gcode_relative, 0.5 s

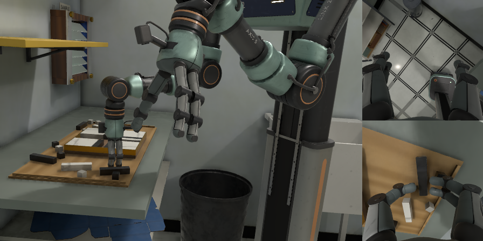R 432 -242 40, 0 0 -100, 26 97 0, 24, tips 0 -21 130, 12 20 131, -12 20 131. L 546 244 289, 36 16 -92, 3 -99 -16, 126, tips 0 75 145, 12 -74 147, -12 -74 147. Base. Camera 783 674 410, -53 -82 -22, -85 53 6

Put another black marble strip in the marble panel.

T1 G91 G1 X-0.2 Y-0.6 Z-16.6
